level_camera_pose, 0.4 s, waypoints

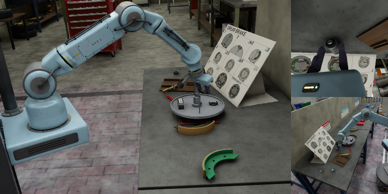R 220 551 1304, 26 94 21, -63 0 77, 39. Base. Camera 580, -3 40 91, 100 7 0
R555638576526594521437500577039 B500500500

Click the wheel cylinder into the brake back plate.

R556639576527594521437501577000
